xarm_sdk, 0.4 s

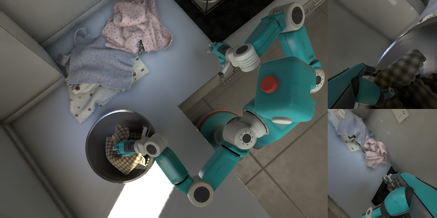R 298 40 214, 0 0 -100, 100 0 0, 63, tips 10 -8 81, 14 69 82, 3 70 83, -8 70 80, -19 69 68. L 276 478 120, 20 29 -94, -54 -77 -35, 26, tips 14 -13 83, 15 -52 85, 2 -47 85, -6 -23 67, -11 -22 63. Camera 150 378 1038, 15 -11 -98, -63 -78 -1
right.set_servo_cartesian([297.5, 40.1, 213.8, -179.9, 0.2, 90.0])
right.set_gripper_position(850)
right.move_thumb(9.8, -7.6, 81.3)
right.move_index(13.9, 69.4, 82.1)
right.move_middle(2.6, 69.8, 82.7)
right.move_ring(-8.3, 70.1, 80.3)
right.move_little(-18.6, 68.6, 67.6)
left.set_servo_cartesian([276.0, 478.3, 120.2, -159.5, 0.4, -34.9])
left.set_gripper_position(354)
left.move_thumb(13.6, -13.3, 82.9)
left.move_index(14.9, -51.9, 85.0)
left.move_middle(1.9, -47.4, 84.8)
left.move_ring(-5.5, -22.8, 67.5)
left.move_little(-11.2, -22.1, 62.7)

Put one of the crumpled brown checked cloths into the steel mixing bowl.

right.set_servo_cartesian([297.6, 40.1, 213.8, -179.9, 0.2, 90.0])
left.set_servo_cartesian([276.0, 478.3, 120.3, -159.5, 0.4, -34.8])
left.set_gripper_position(850)
left.move_thumb(9.9, 8.6, 81.0)
left.move_index(16.0, -69.3, 82.5)
left.move_middle(4.6, -70.2, 82.4)
left.move_ring(-6.3, -25.9, 44.3)
left.move_little(-12.6, -25.1, 39.7)
